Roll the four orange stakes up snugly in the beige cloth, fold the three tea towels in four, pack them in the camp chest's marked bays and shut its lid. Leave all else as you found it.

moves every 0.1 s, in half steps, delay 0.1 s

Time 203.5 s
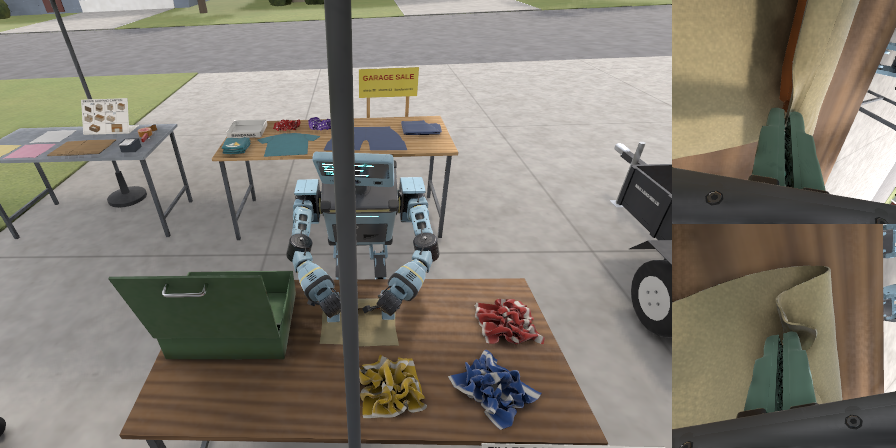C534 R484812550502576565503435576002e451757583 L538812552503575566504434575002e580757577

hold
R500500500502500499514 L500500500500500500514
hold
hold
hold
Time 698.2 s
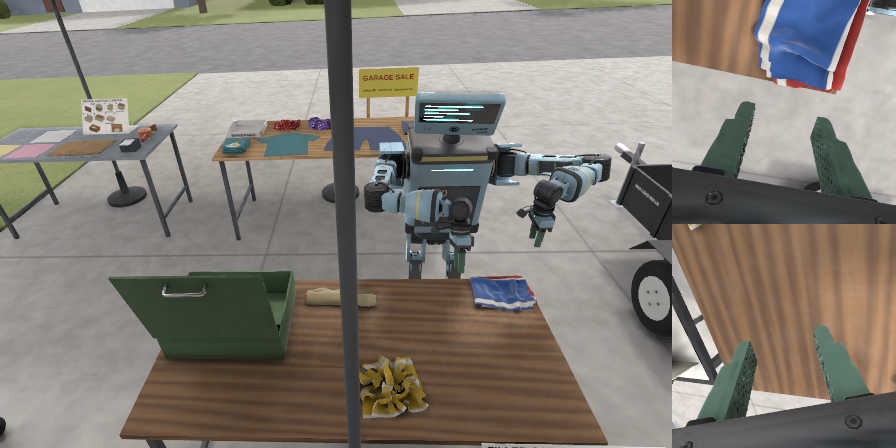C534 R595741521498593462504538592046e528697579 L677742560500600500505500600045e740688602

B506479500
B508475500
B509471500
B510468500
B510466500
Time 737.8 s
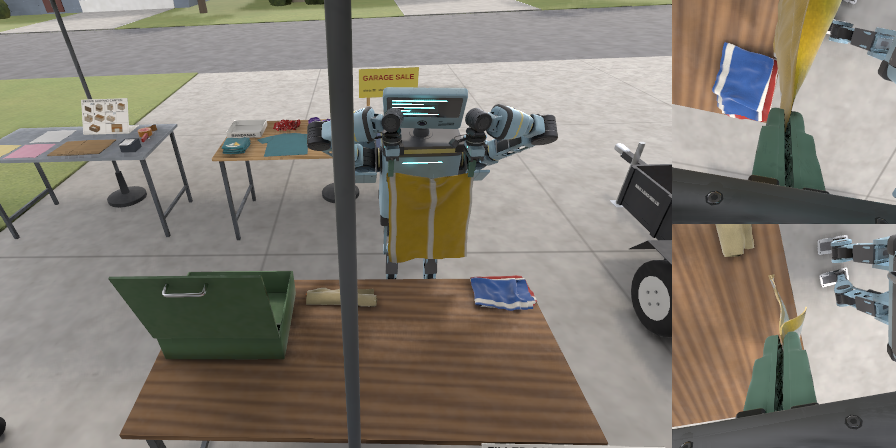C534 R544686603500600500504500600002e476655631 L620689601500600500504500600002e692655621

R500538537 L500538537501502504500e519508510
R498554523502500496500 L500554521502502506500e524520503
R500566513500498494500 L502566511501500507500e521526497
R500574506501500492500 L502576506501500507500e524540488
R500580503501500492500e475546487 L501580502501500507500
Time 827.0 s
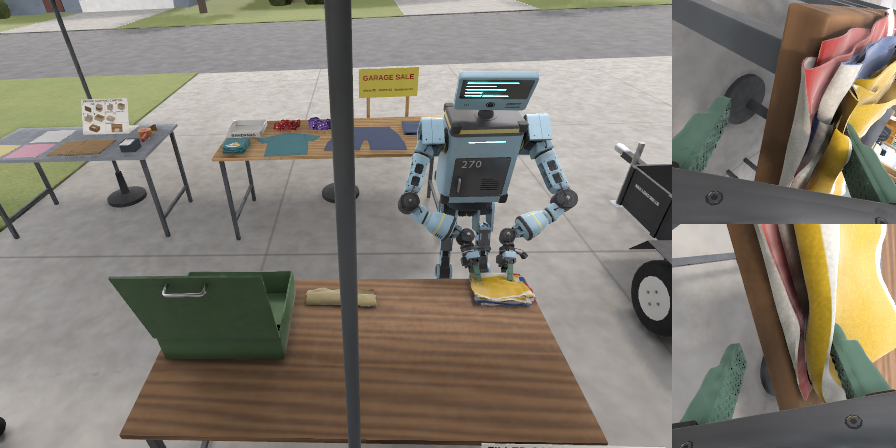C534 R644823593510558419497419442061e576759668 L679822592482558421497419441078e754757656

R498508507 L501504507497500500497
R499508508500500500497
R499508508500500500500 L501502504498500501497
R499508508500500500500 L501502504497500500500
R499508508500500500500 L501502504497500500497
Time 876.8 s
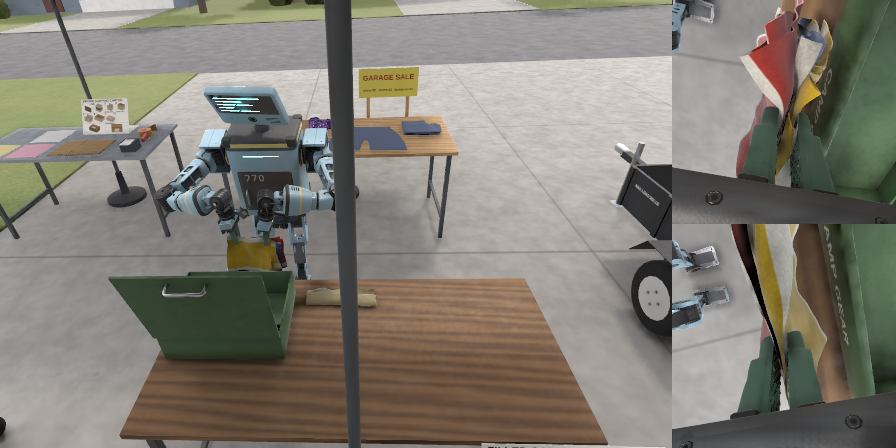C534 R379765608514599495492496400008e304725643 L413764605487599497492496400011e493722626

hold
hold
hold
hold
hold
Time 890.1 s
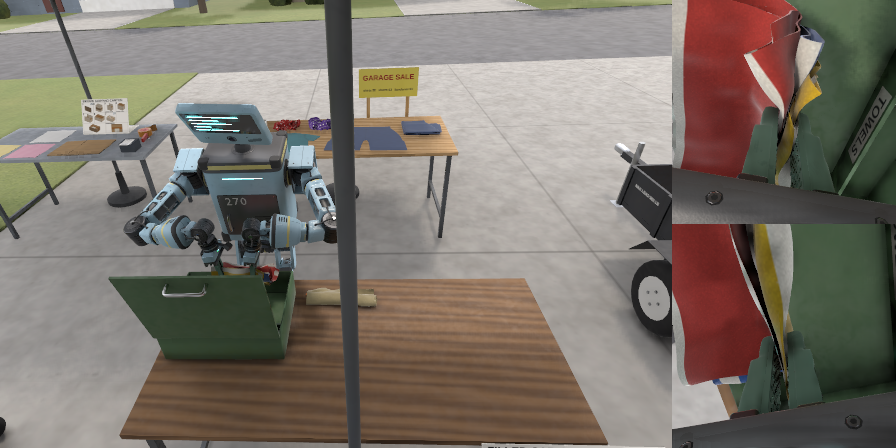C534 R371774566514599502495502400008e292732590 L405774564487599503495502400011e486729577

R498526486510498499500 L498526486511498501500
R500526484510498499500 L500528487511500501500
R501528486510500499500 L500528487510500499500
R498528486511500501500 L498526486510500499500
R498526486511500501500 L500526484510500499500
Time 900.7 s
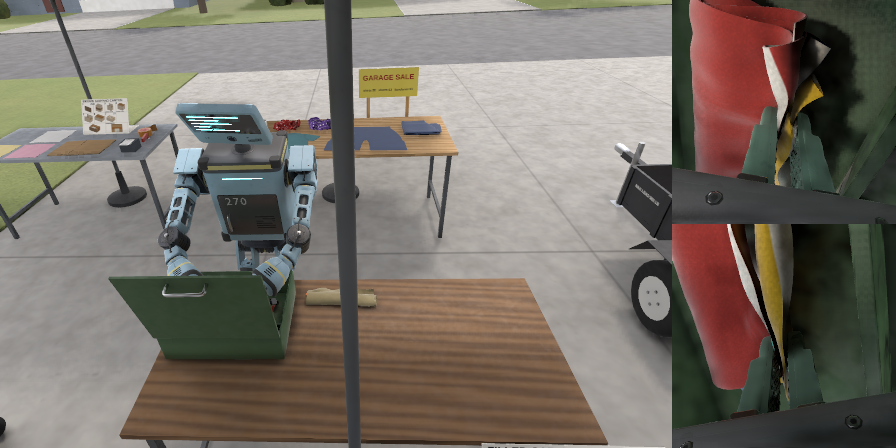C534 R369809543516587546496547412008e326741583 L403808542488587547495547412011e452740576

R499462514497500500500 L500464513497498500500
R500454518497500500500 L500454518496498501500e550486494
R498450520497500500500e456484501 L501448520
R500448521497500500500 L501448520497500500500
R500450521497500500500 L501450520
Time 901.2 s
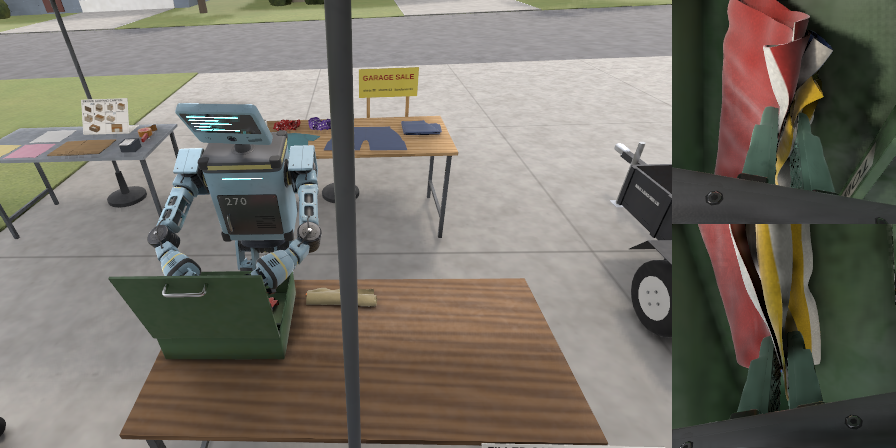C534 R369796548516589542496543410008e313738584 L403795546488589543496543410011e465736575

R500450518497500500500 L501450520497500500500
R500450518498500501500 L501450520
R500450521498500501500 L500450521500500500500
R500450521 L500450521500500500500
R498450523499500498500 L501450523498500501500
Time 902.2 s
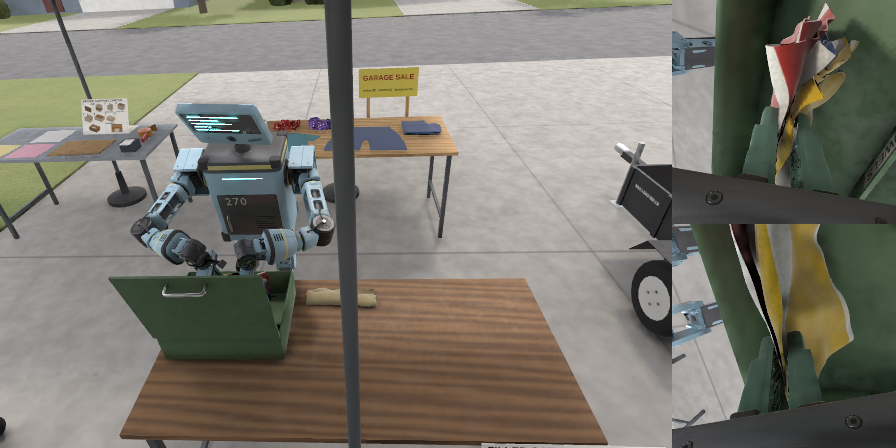C534 R370770559515592537495538408008e301729584 L404769558488591539496539408011e476728574

R501454526499500498500 L502452524499500498500
R501456528 L501454528499500498500
R500456531498500501500 L500456531e514472498
R500458537e484470500 L502460536e519462497
R500462540e482462500 L504462539e517468498
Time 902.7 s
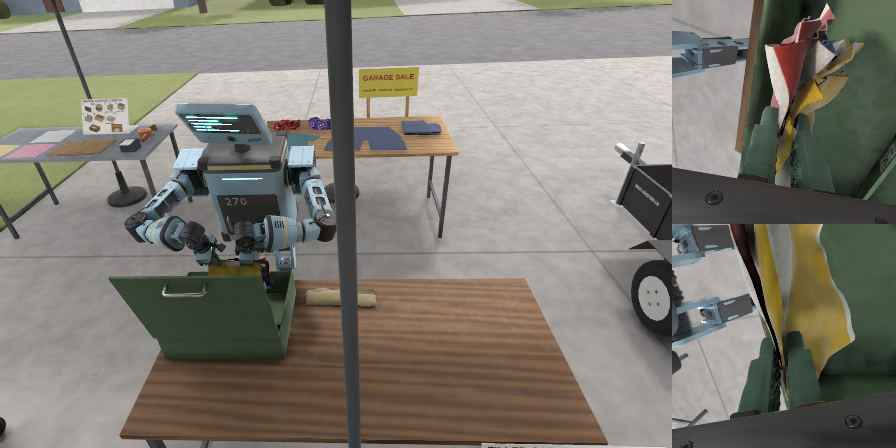C534 R370756568515592535495536407008e296720584 L404756566488592537496537407011e481720573

R501464541e486470502 L503464540e514482501
R500466543e489480502 L501464541e511486501
R500470543e490486503 L501470544
R499478545 L502476546
R502486548503498500500 L503484547501500502500
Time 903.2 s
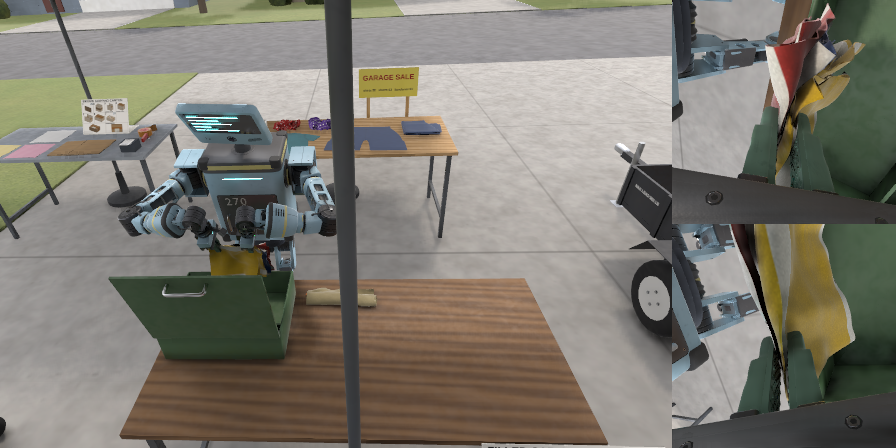C534 R371748579516592535495536407008e292715585 L405747578488592537496537407011e484716573

R502496551 L503496550504500502500
R502504554504500499500 L503506553
R500512552506500500500 L503510553504500499500
R499520545506500500500 L502518548504500499500
R500526537 L501526538504500499500
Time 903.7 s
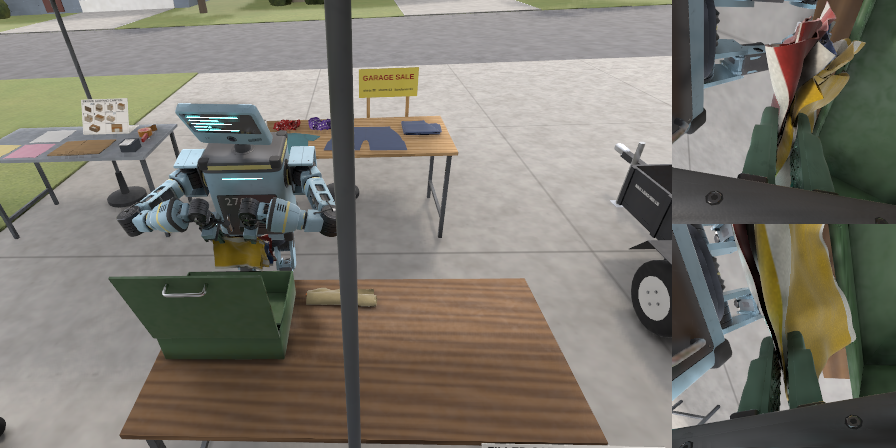C534 R372749592516591538495539408008e291717586 L405748591488591539496539408011e486718574

R501536526 L502536524
R500544516 L502546514
R500552506 L502552506
R500554500 L502554499
R499550490 L501550489
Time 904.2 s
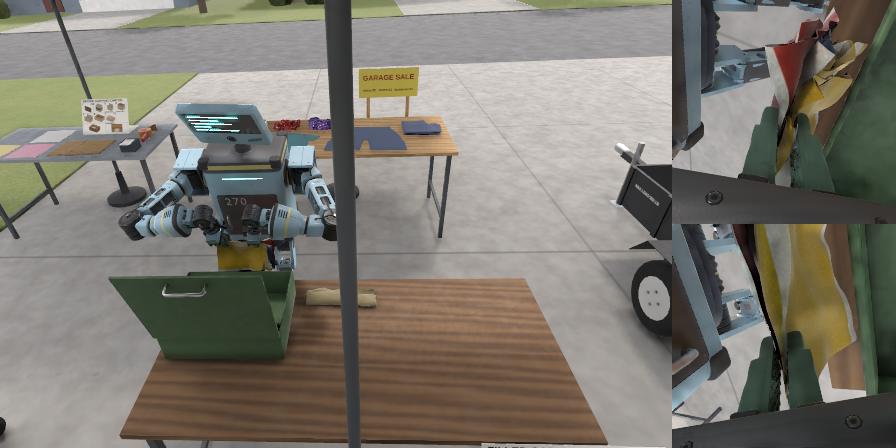C534 R372761597516591539495540408008e289724589 L406761595488591540496540409011e487726577

R499542477 L500544479
R497536463497500500500 L500536463497502500500
R498530454 L499530453
R497528450497500500500e507500496 L500528450494500500500
R498528449496500501500 L498528449
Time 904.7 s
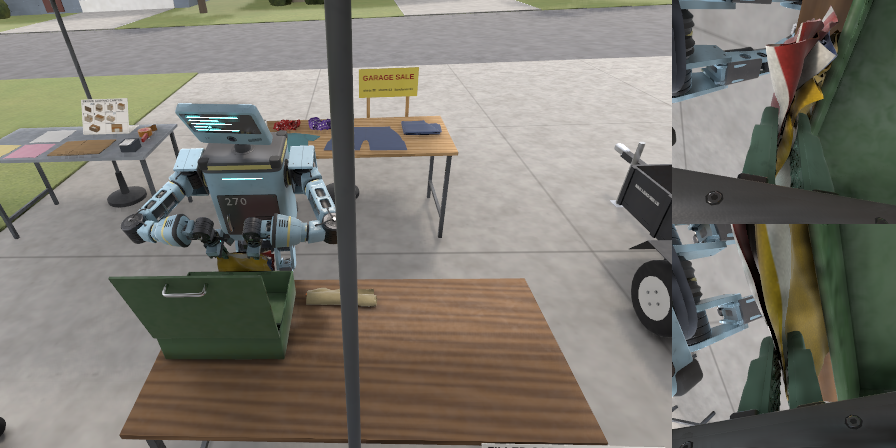C534 R371769589516591538495539408008e290728590 L405769587488591539496539408011e487729578

R498528449 L498530449
R497532450 L500532450
R498532452 L501532452
R498530454 L499532453e488500495
R499526462 L500526463e489498496
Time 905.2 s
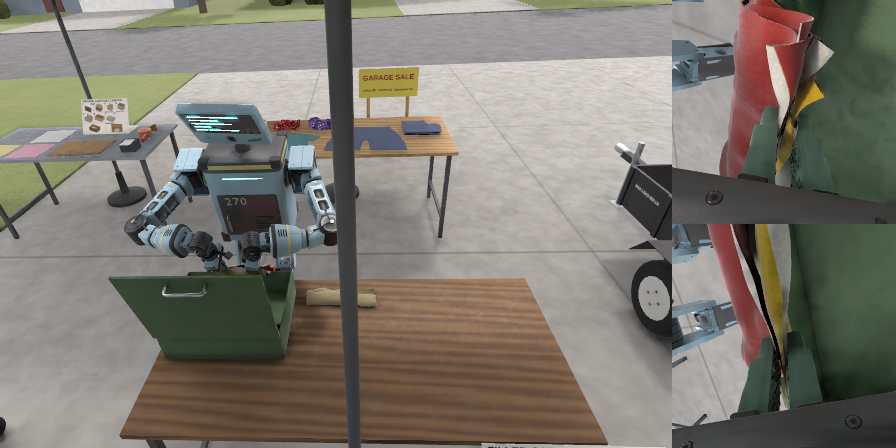C534 R371778575516592536495537407008e293730588 L405778573488592538496538408011e484731577

R498520473 L499518472
R498510486 L501510486
L500506497
hold
hold
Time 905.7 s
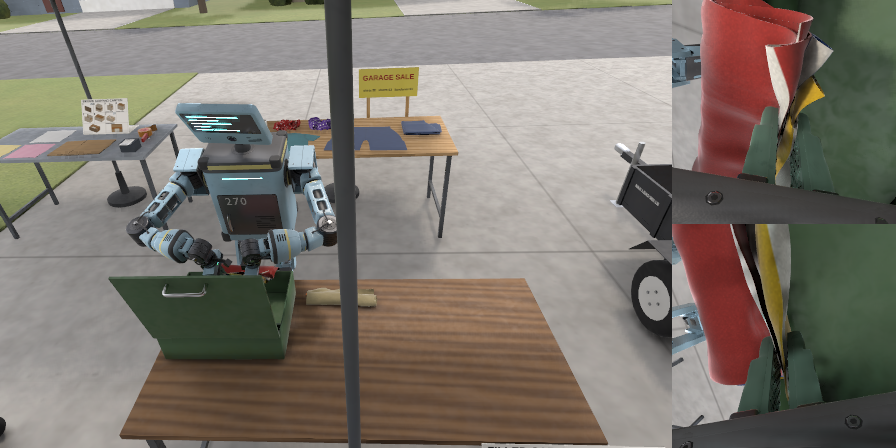C534 R371781571516592536495537407008e295730588 L404780570487592538496538407011e482731577

hold
hold
hold
hold
hold
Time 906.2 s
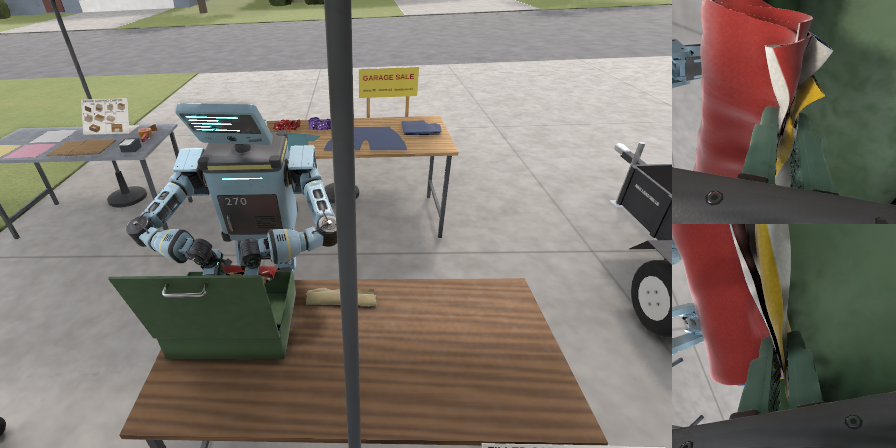C534 R371781571516592536495537407008e295730588 L404780570487592538496538407011e482731577

hold
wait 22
R500506497 L500506497
R500514494 L500514494
R499524493503498500500 L501524492
R501528492 L501528492502502499500
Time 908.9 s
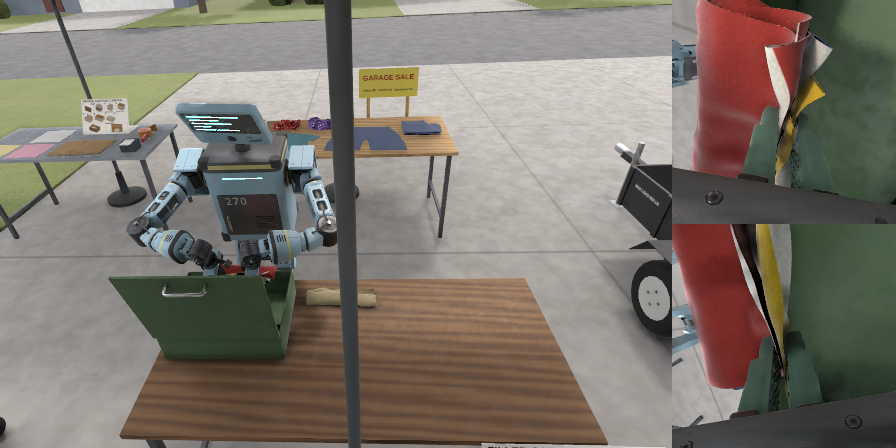C534 R371782570516592536495537407008e295731588 L404782569488592538496538407011e482732577

R501530492503500500500 L501530492
R499530490 L501530492
R501530492502500499500 L501530492503500500500
R501530492 L501530492
R501530492503498500500 L501530492
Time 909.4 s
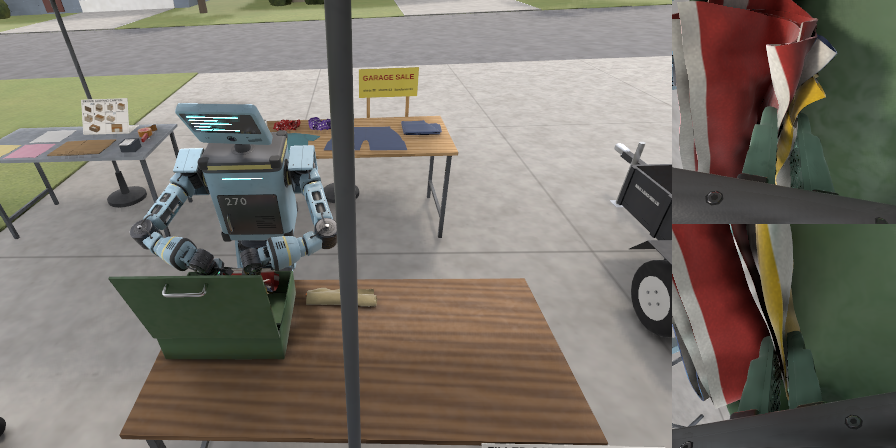C534 R371791568516591538495539408008e298735588 L404791567488591540496539408011e480736578

R499530493 L499530493502500499500
R499532493503500500500 L499530493
R499532493 L499530493503500500500
R499530493503500500500 L500532494503500500500
R500530494 L500532494503500500500
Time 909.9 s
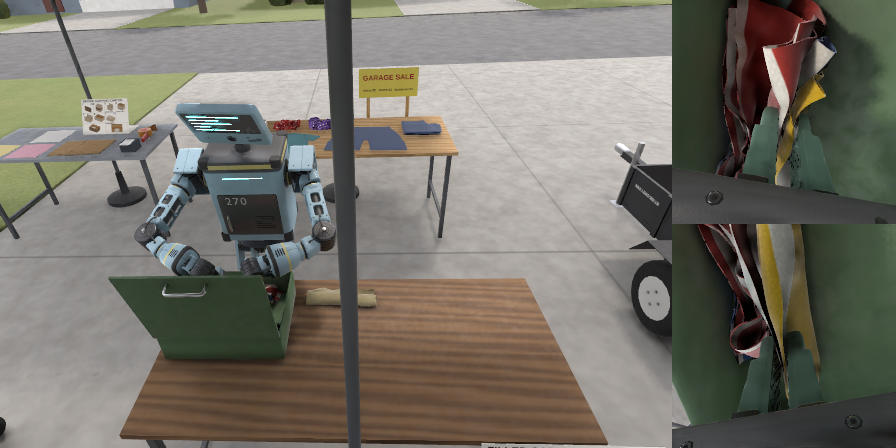C534 R370800566515590540496541409008e301739588 L404799564488590541496541409011e477740579

R500530494503500500500 L502530493503500500500
R500530494 L500530494503500500500
R500526494502500499500 L499526496
R500520497 L500520497502500499500
hold
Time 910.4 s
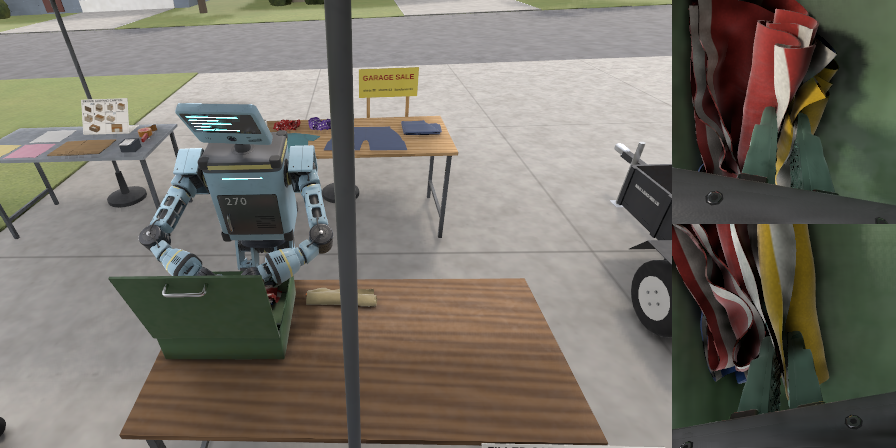C534 R370807564516589542496543410008e304742589 L404806563488590543496543410011e474742579

R500504500501500502500
Re502494496
hold
R498502501500500500500
hold
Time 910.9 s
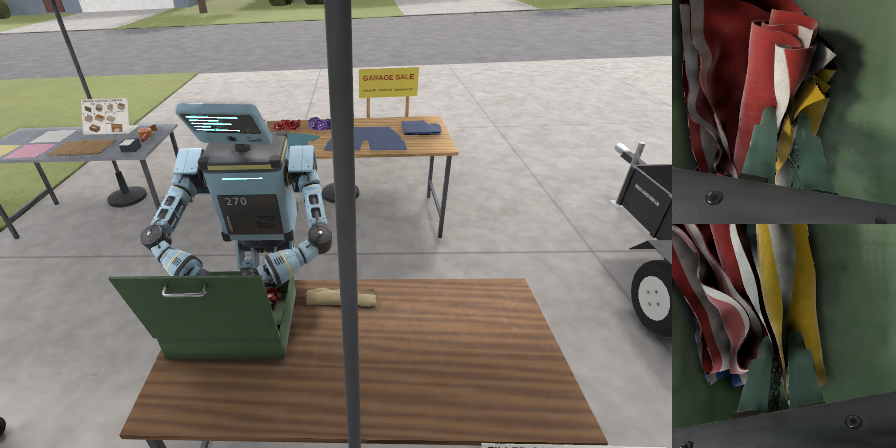C534 R371807564516589543496544410008e305741588 L404807563488589543496543410011e474743579

hold
hold
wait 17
R500494503 L501496502
R500486503 L501488502
R500478503 L501478502
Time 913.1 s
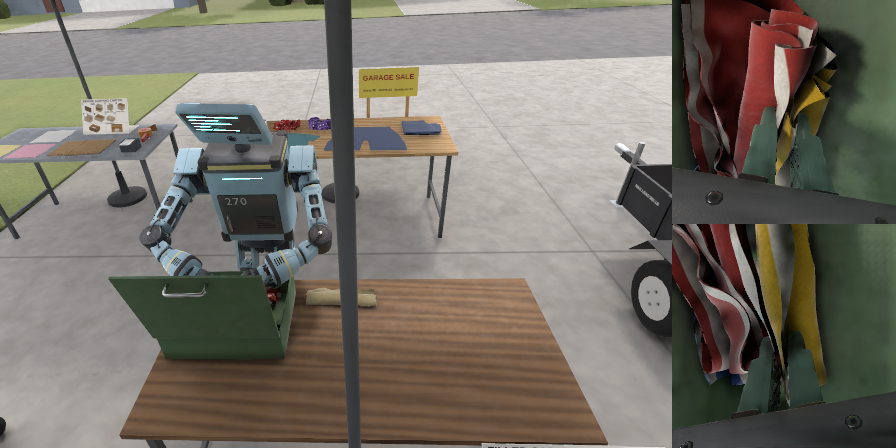C534 R370807564516589543496544410008e304741588 L404806563488589543496543410011e474742579

R500472503497500500500 L501470502
R500468503 L500466503498500501500e509480492
R497466503 L500468503
R500468503500500500500 L500468503
R500468503 L500468503500500500500
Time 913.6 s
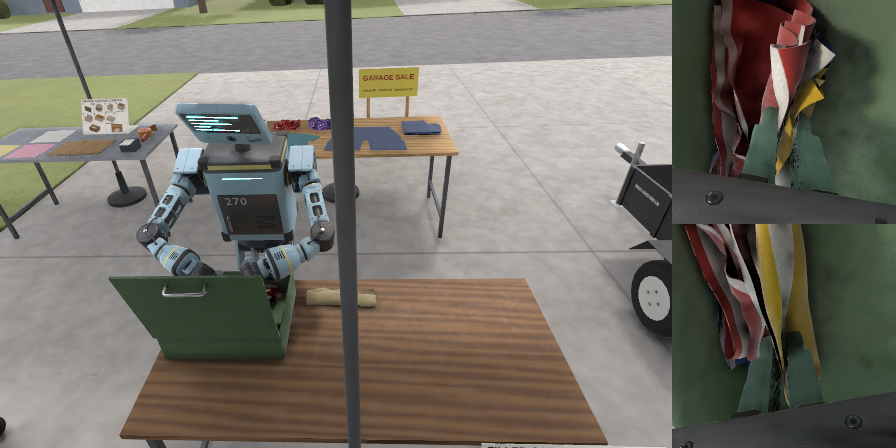C534 R370799565516590541496542409008e301738588 L404798563488590542496542409011e477738578

R500468503498500501500 L501466502
R500468503 L501468502
R498476501500500500500 L500476503500500500500
R498484501 L500484503
R498490501500500500500 L500490500
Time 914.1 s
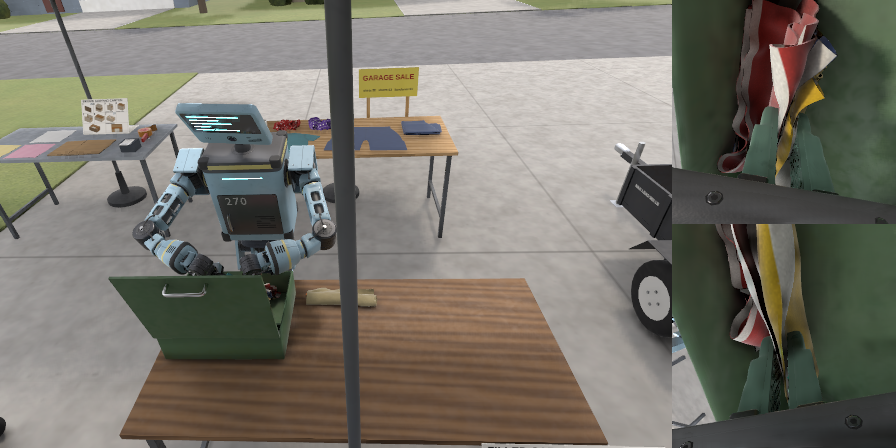C534 R370791565516590540496541409008e299735587 L404790564488590541495541409011e478735577

hold
hold
hold
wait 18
R499504496 L502504496
R499508490 L501508492
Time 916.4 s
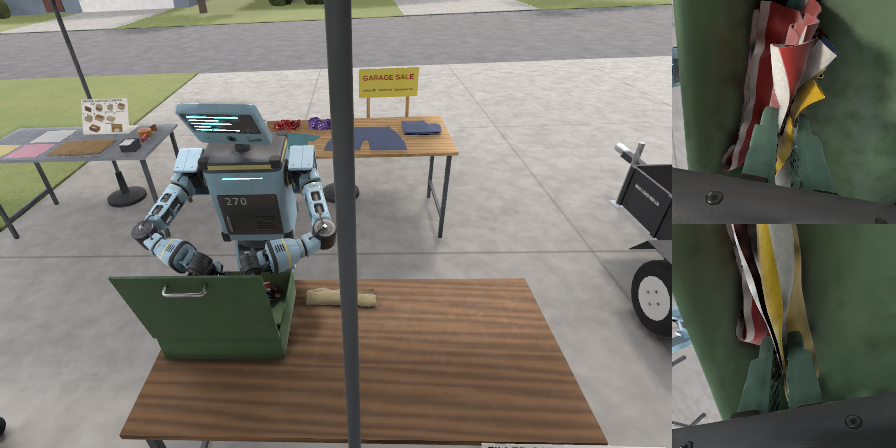C534 R370790565516590540496541409008e299735587 L404790564488590541495541409011e478735577

R500512484503500500500 L500512484502500499500
R499514480 L500514482
R499514480503500500500 L500514479502500499500
R500514479503500500500 L500516479502500499500
R500516479503500500500 L500516479503500500500
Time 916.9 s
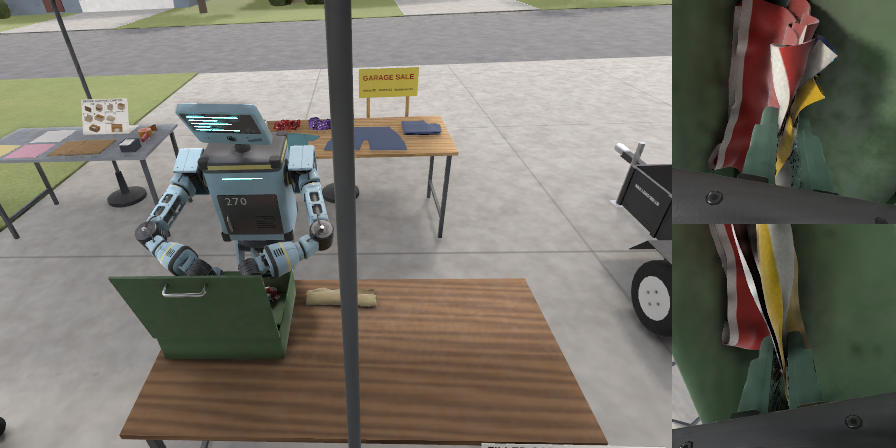C534 R370794560516589542496543410008e303736586 L404794559488590543496542410011e474736576

R499516477503500500500 L500516482503500500500
R500516479 L500516482
R499516480503500500500 L499516480502500499500
R499518480 L500518479504500499500
R499518480503500500500 L500518479
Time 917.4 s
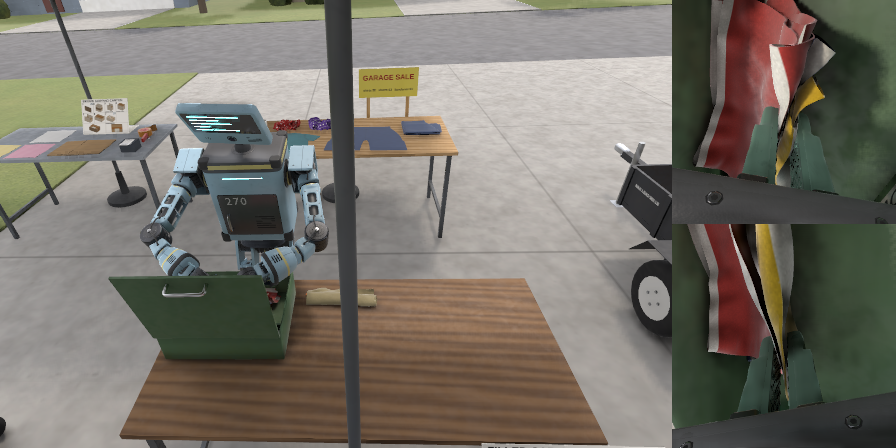C534 R370798555516588544496545411008e308737585 L404798554488589544496544410011e470737576

R499518480 L499518480
R500518482 L500516482502500499500
R500518482503500500500 L500518482
R500518479 L499518480503500500500
R500516479503500500500 L500516479503500500500
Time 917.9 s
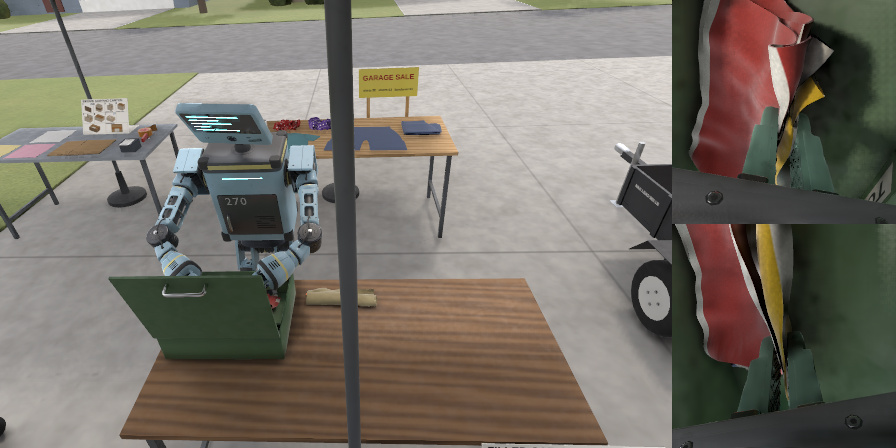C534 R370803549516587546496547412008e316738583 L403803548489588547496547412011e462738576

R500516479503500500500 L500514479504500499500
R500516479503500500500 L499514477
R497514479503500500500 L497514479503500500500
R498510483503500500500 L500510484
R501508489 L501508489502500499500
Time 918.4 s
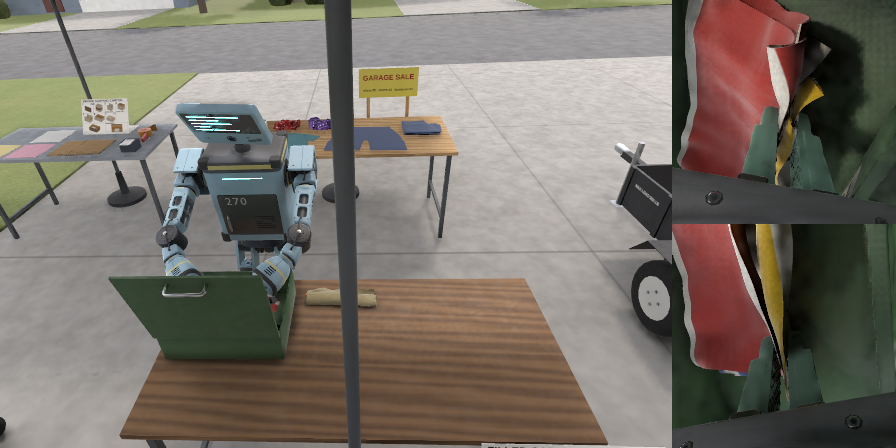C534 R369807544516586548496550413008e324738582 L403807543488586550496549413011e453738576

R500504494
hold
hold
hold
hold
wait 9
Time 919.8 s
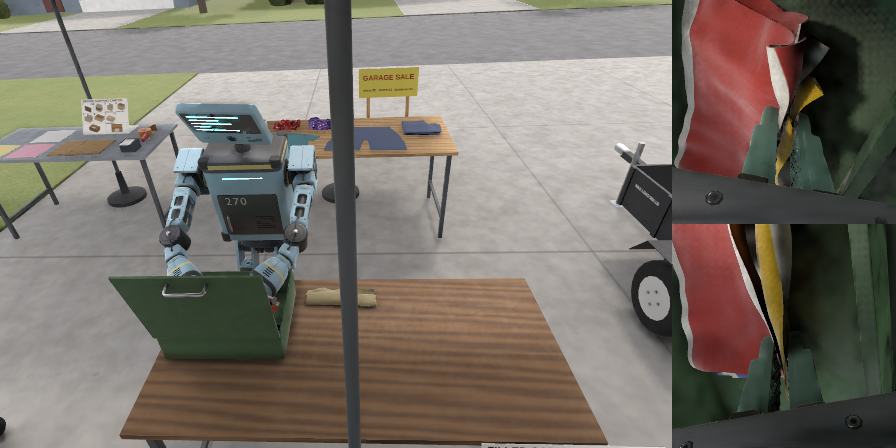C534 R369808543516586549496550413008e327738582 L403807542489586550496550413011e450738576

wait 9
R500502506502500499532 L498502504501500502529
R501504510 L499504508
R499504508 L499502508
hold
R500498500
R500496497 L500496497
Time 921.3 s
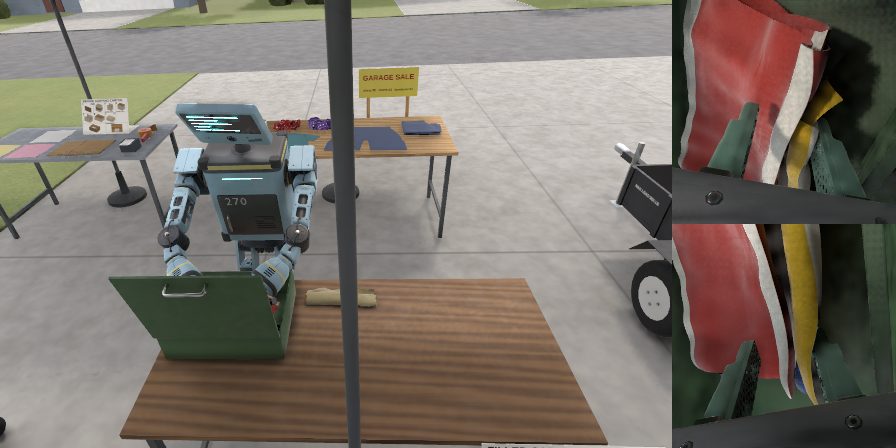C534 R369808544516586549496550414040e326739582 L403808543488586550496550414040e451739576

R500476484490500501500e479480491 L500476484490500501500
R499456472480500501500 L499456472480500501500
R498454473477500501500 L499454472477500501500e541470489
R499466480479500500500 L497466479480500501500e533474490
R499470480480500501500 L497472481480500501500
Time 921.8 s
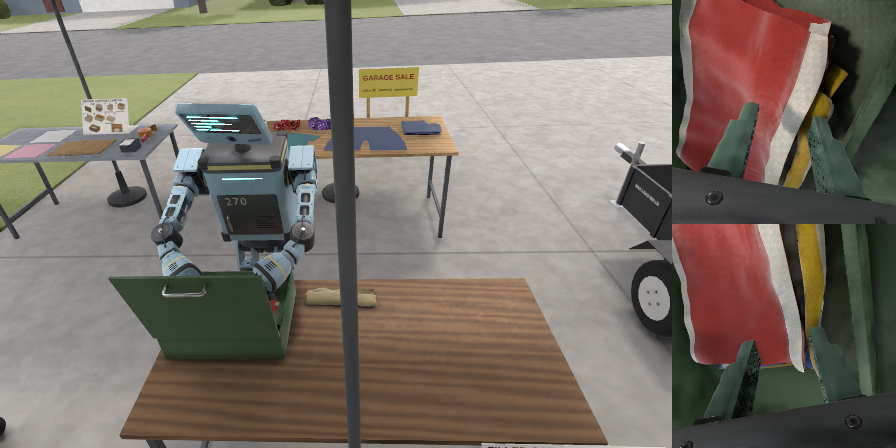C534 R369800539516592537496538408040e317733581 L403799538488592538495538408040e459733574

R500474482482500500500 L498474483480500501500
R500468487482500500500 L501470486482500500500
R499468496484500500500 L499468493484500500500
R500466503487500500500 L498466501487500500500
R500464506487500500500 L500464506489500502500
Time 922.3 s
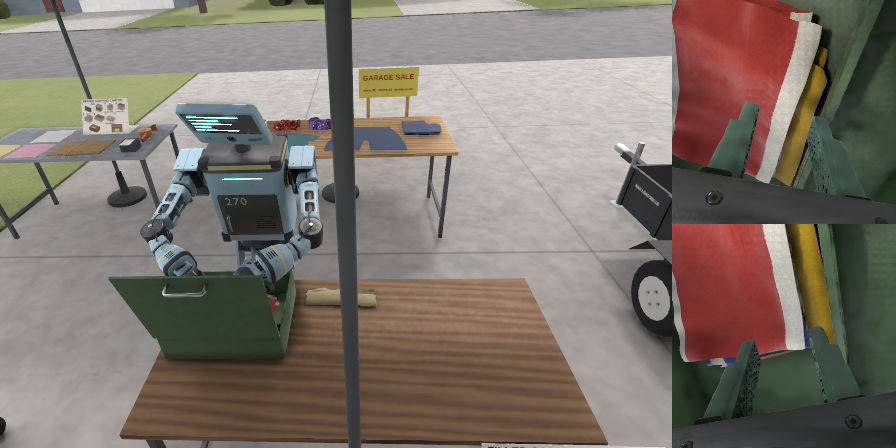C534 R369792536515597522496522403040e309729581 L403792535488597522495522403040e468729573

R501464507487500500500 L501462507489500502500
R501464510489500499500 L501464510487500500500
R500466513490500501500 L502466514490500501500
R499468517491500502500 L502470517492500499500
R501472523493500501500 L501472523493500501500
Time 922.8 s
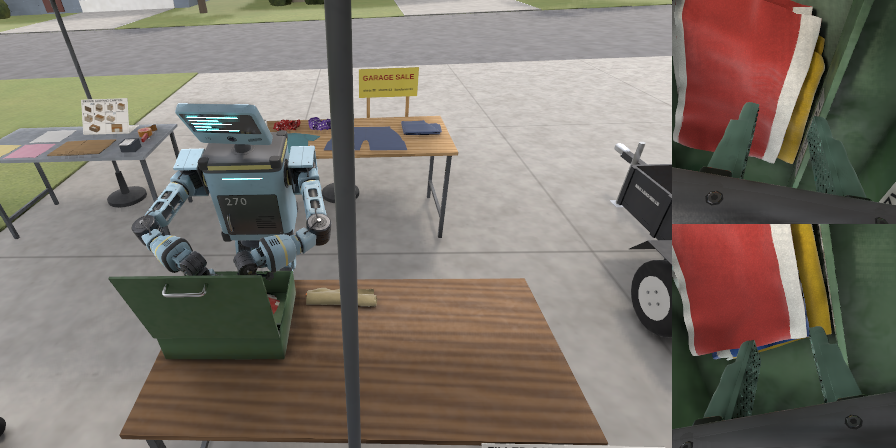C534 R369782539514598510495511401040e302725582 L403782538487598512495511401040e475725573

R501476528494500500500 L501476528494502500500
R500478531494500500500e477486507 L501476528496500501500
R499476530 L499476530496500501500
R502476530496500501500 L502476530494500500500
R502480530494500500500 L502478530494500500500e517484501
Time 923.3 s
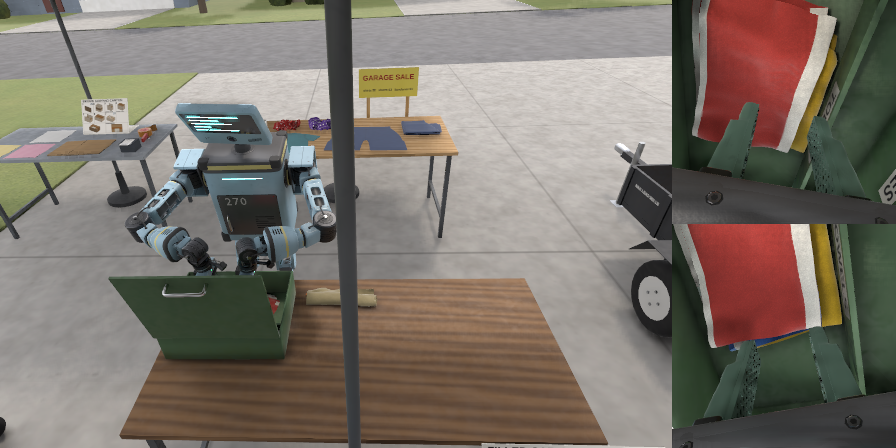C534 R369775546514599505495506400040e296722584 L403775545486599506495505400040e481723574

R500478531494500500500 L501478528496500501500
R499478530496500501500 L501478528496500501500
R501482523497500500500 L500482524
R502486517497500500500 L502486517497500500500
hold
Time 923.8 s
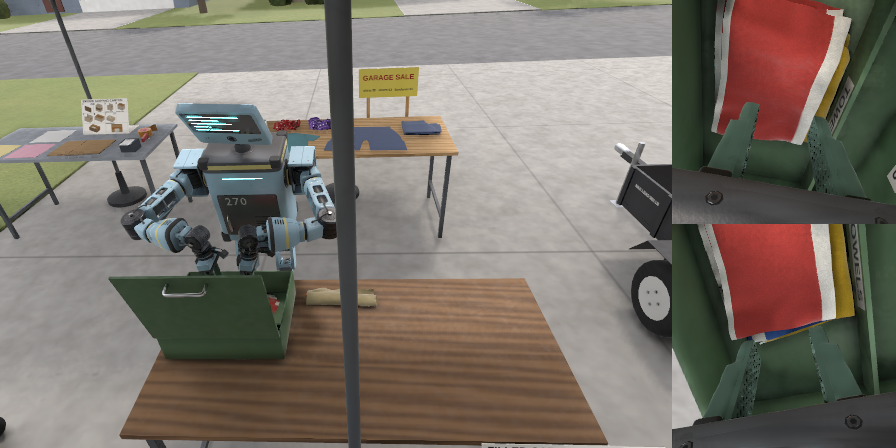C534 R370770554514599500495501400040e293720586 L404769553486599502495501400040e484720574

hold
R500500500 L500500500
hold
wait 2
B500502500
B500506502
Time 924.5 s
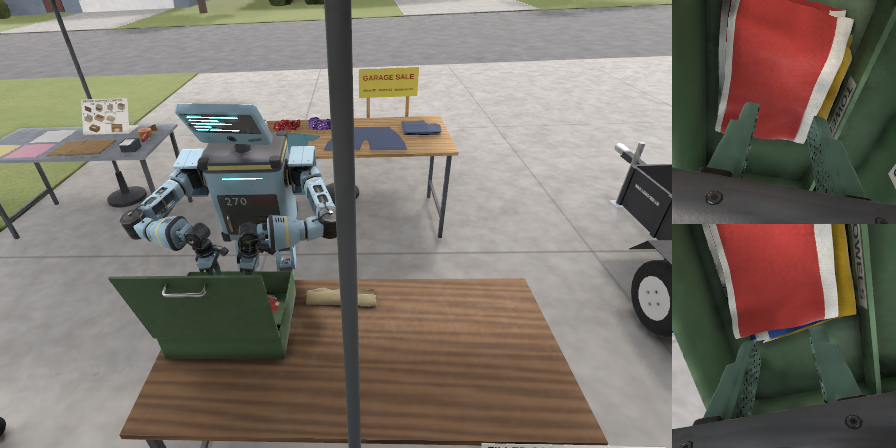C534 R370769555514599500495500400040e293720586 L404769553486599501495500400040e485720574

B500512504
B500519505
B500525506
B500529508
B500532509
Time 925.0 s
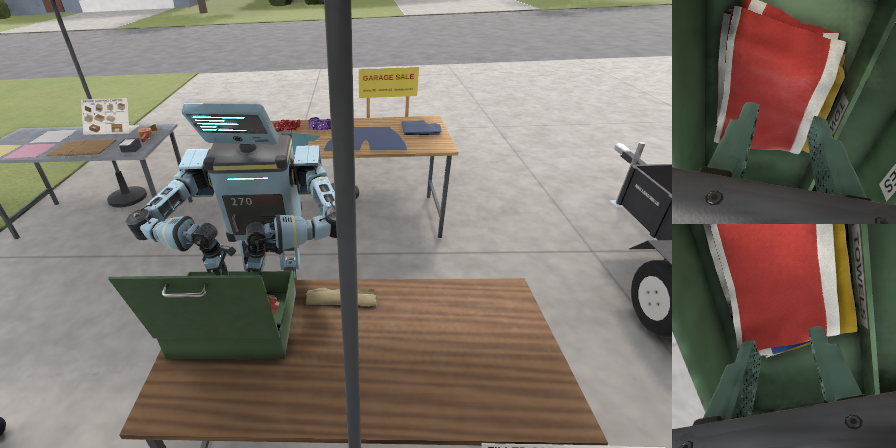C534 R381769554514599500497501400040e305720583 L415769553486599501497500400040e497720576

B500534509
B500534509
B500534509
B499532509
B499528508
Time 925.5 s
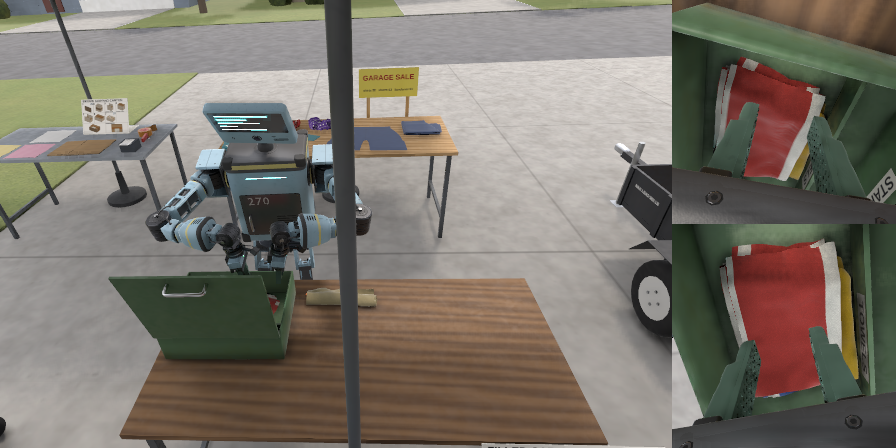C534 R401769553514599501500501400040e322720580 L435769553486599500500500400040e514720578

B500524506
B500519505
B500512504
B500506502
hold
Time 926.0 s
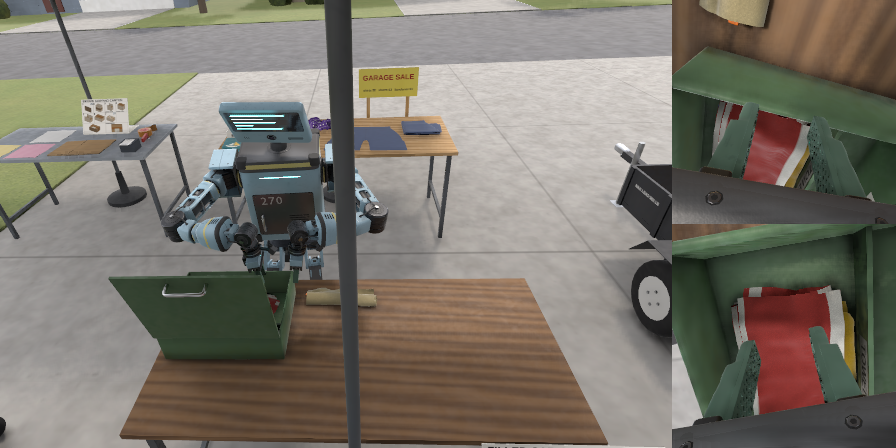C534 R416769553514599501502501400040e336720578 L450769554486599500502500400040e529720581

hold
hold
hold
hold
hold
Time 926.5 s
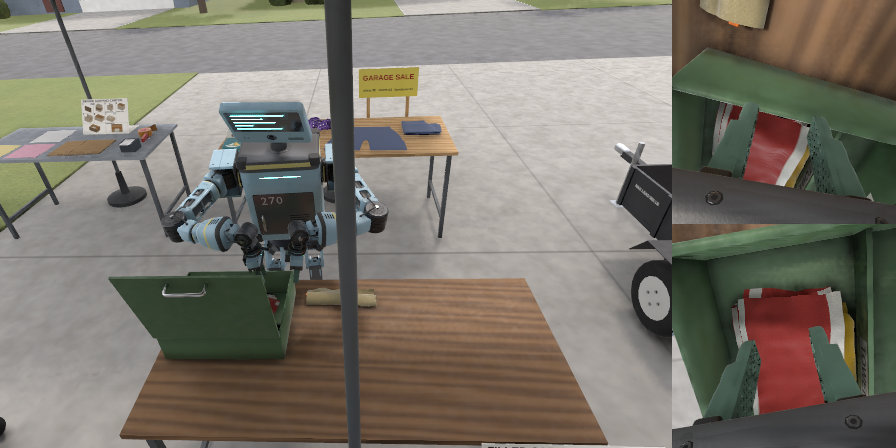C534 R416769553514599501502501400040e336720578 L449769554486599500502500400040e528720581

hold
R516500507500500503540 L515500505500500500540
R539498514501502504540 L534498513501502502540
R562496523500502506540 L559496520500502503540
R577496529499502508540 L573496524500502503540
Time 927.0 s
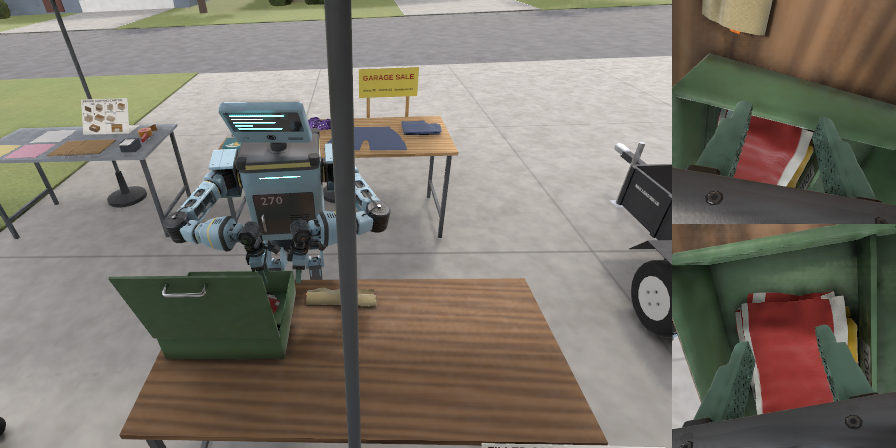C534 R419769554512599501502501400056e340720576 L453769555486599500502501400057e532720582

R583496532498504510537 L577496529500504503537
R581496530499504508500 L577498529501504504500
R581496530499502508500 L576496527501504504500
R583496532501502510500 L577496526
R585496532501504510500e598486498 L579496527501502502500
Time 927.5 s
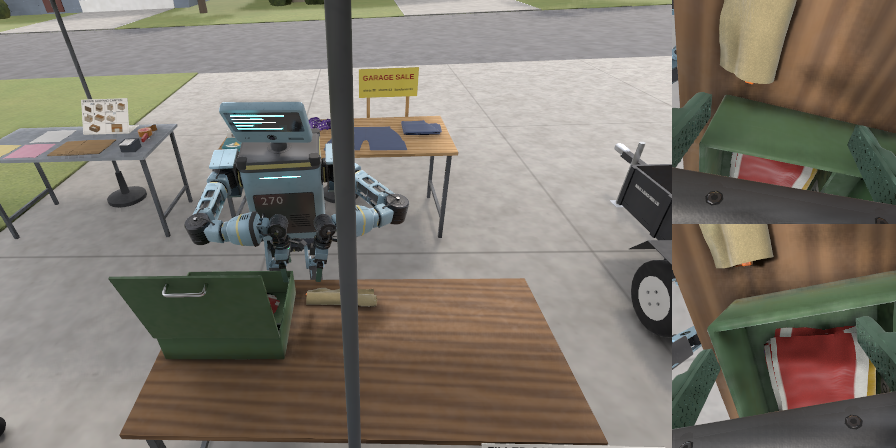C534 R444768563503600500499500400108e369718571 L475767562482598500498500400108e555719599

R583496532499504508500 L579496527501504504500
R581494530499502508500 L579496527
R580494529499502508500 L574496528500502503500
R566498525500502506500 L561498522500502503500
R545498519498502504500 L544498515501502502500
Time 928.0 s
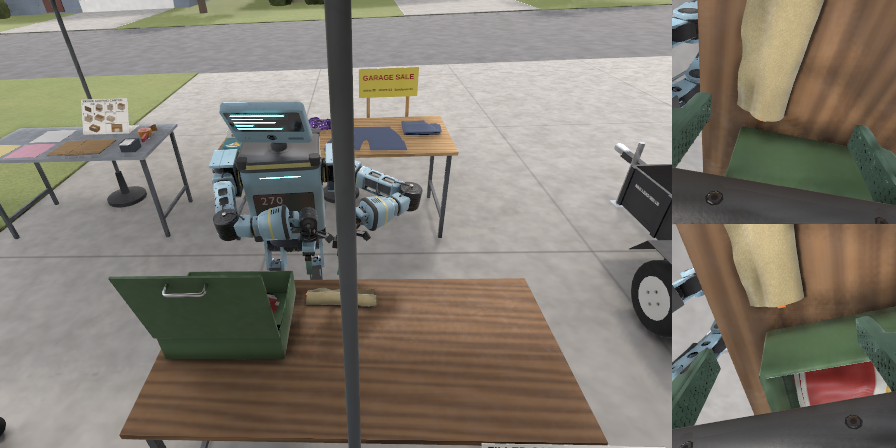C534 R466767571495600501496500400108e394716574 L496766570479598500496500400108e569716617

R523500509 L522498507
R507500502500500500500 Le504490505
hold
hold
hold
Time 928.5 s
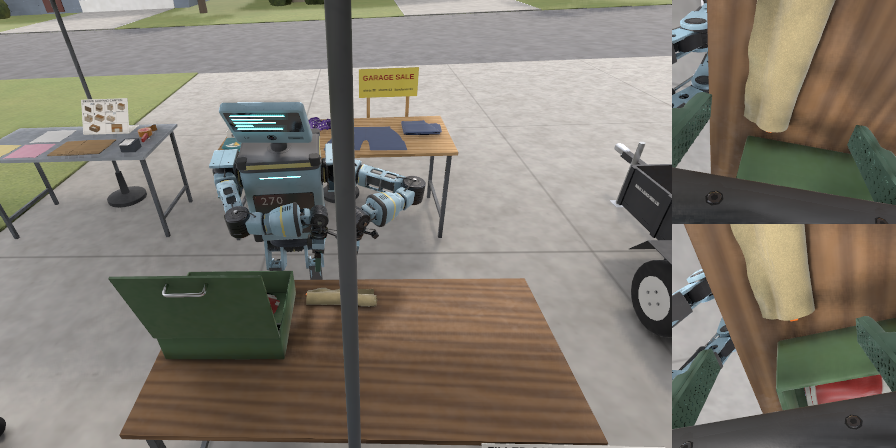C534 R470767573493600501495500400108e398716575 L500766571479598501495500400108e571714620

hold
R500508500 L500508500e499512498
R500524500503500500500e502546493 L498526501503500500500e500538494
R500542503506500500500e504584483 L498544501506500500500e502566490
R500554503e504600480 L500556500e504578489
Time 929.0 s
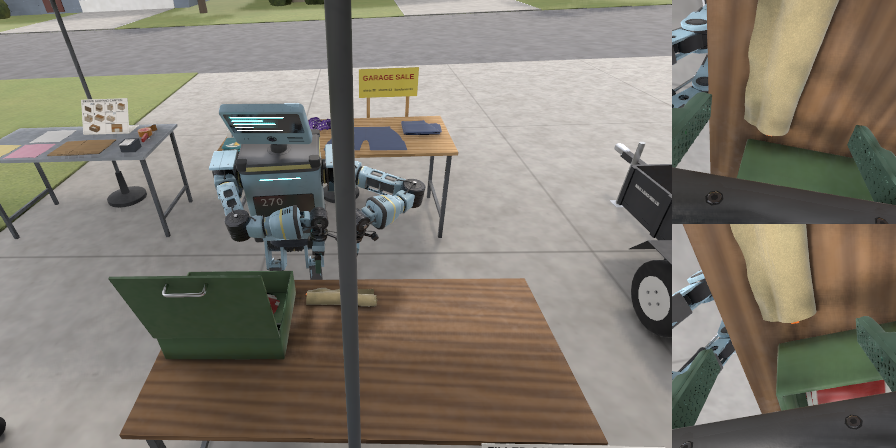C534 R470771573493600502495502400108e398719574 L500770572479598503495502400108e570718619

R500552500e504594483 L500554500e505576493
R500542500e507578486 L500542500e506564495
R500536500e507570486 L500536500e506558495
R500534497497500500500e507568489 L500534500498500501500e505558496
R500534497e508566491 L500534500498500501500e502560496
